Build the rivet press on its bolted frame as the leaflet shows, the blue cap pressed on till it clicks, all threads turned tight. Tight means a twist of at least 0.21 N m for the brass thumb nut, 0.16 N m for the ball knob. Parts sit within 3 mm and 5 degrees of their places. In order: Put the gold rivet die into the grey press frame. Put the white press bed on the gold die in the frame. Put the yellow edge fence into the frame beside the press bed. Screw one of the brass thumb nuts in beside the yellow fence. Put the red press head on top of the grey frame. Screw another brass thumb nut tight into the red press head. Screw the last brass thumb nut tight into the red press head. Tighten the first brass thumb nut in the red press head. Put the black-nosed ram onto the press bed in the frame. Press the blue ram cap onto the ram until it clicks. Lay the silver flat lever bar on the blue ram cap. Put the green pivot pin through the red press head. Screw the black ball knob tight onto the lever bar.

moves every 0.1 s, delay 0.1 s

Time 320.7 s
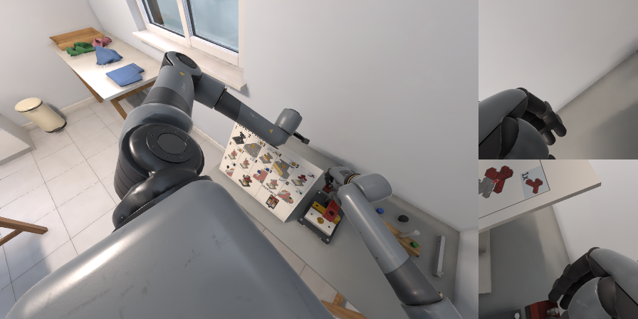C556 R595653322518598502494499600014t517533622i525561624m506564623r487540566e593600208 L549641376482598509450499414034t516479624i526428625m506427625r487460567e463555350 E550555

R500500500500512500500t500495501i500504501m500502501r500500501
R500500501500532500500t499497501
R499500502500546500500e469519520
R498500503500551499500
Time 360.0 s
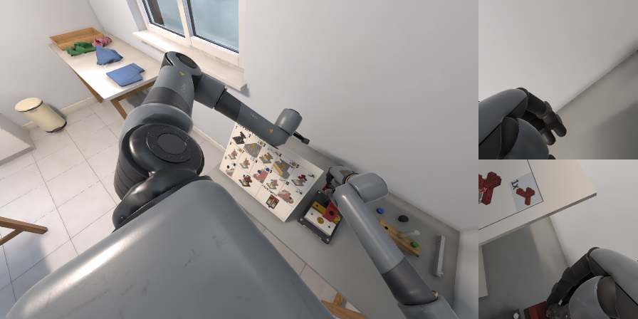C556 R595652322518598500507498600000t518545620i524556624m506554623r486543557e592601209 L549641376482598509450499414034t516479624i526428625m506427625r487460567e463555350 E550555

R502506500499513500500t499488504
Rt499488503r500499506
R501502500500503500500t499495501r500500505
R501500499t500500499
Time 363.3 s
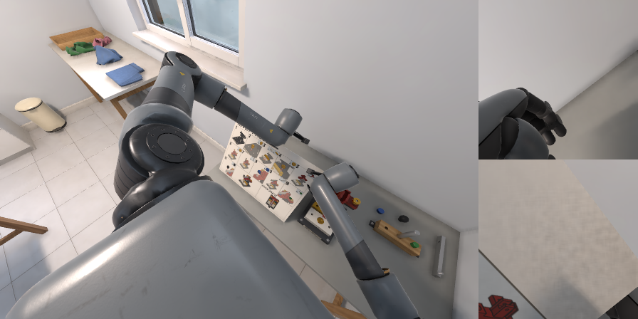C556 R594653323514598490562499579006t517536623i524558625m506558625r487540567e579607218 L549641375482598509450499414034t516479624i526428625m506427625r487460567e463555349 E550555

Rt500492500i501511500m500507499
Rt500486500i502517499m500515499
Ri502519499m500516499
Ri501516499m500513499
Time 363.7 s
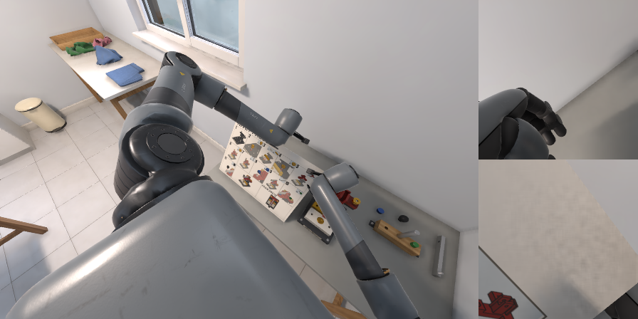C556 R595654322514598490562499579020t517529623i525565624m506565624r487540567e579607218 L549641375482598509450499414034t516479624i526428625m506427625r487460567e463555350 E550555

Ri501506500m500504500
Ri500496501m500498501
Ri499493501 L499500500
Rm500497501
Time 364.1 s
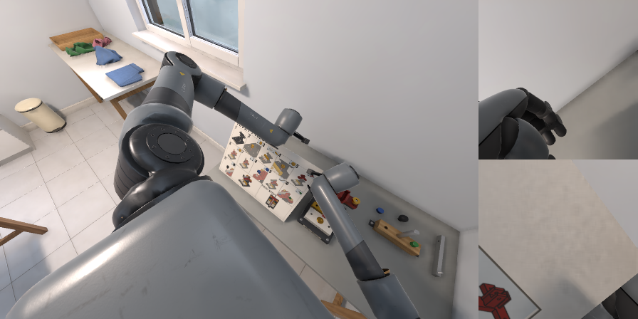C556 R595654322514598489562499579039t517522623i526578624m506575624r487540567e579608218 L549641375482598509450499414034t516479624i526428625m506427625r487460567e462555350 E550555

hold
Ri500499500
L501500500
hold
hold
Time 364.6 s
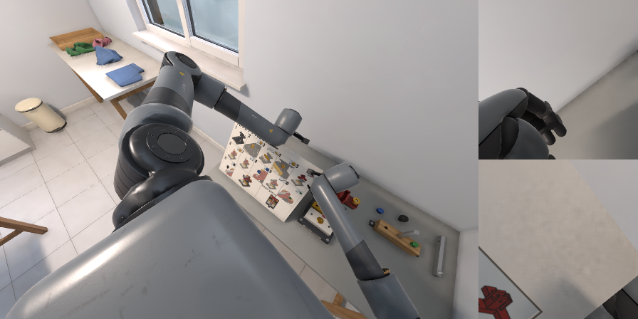C556 R595654322514598490562499579035t517521623i526572624m506572625r487540567e579607218 L549641376482598509450499414034t516479624i526428625m506427625r487460567e462555350 E550555

R499500501
hold
hold
hold
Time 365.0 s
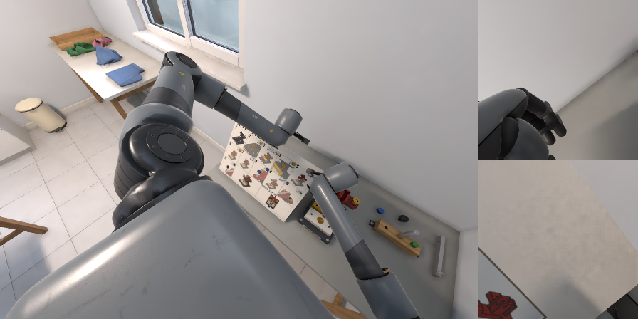C556 R594654323514598490562499579035t517521623i526572624m506572625r487540567e579607218 L549641376482598509450499414034t516479624i526428625m506427625r487460567e463555350 E550555

R501500499499480500500t500502500m500499500
R501500498499459500500t501506499i500497500m500497499r500500498e530489475
R502499497500451501500t500502500i500499500m500499500r500500499
R502499497501454501500t500499500r500500501
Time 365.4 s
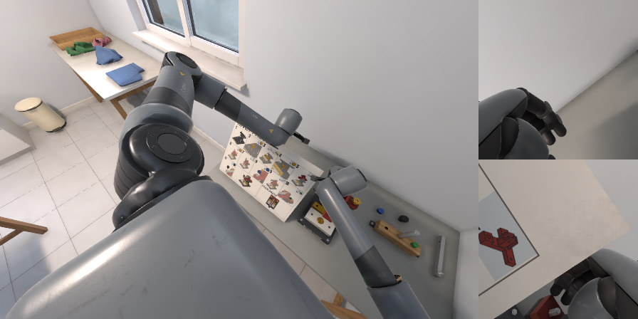C556 R595654322517598493537500593032t517523623i526572624m506571624r487540567e585605213 L549641375482598509450499414034t516479624i526428625m506427625r487460567e463555349 E550555

R501498499501471501500r500500501
R499499500501489501500m500501500
hold
R499500500500500500500
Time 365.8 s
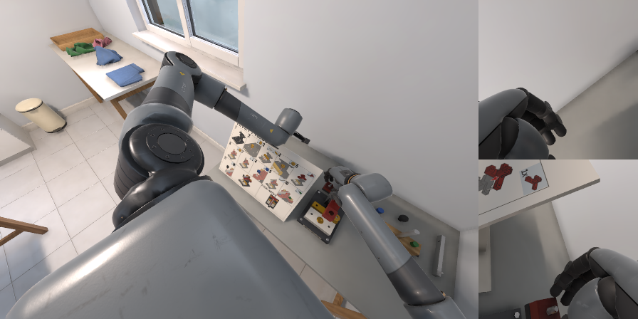C556 R595654322518598502493499600032t517522623i526571624m506571624r487540567e593599208 L549641376482598509450499414034t516479624i526428625m506427625r487460567e462555350 E550555

Rt500501500i500499500m500499500
Rt500505500i500498500m500498500
R500500499t500501500i500499500
Rt500506500i499494500m500493500
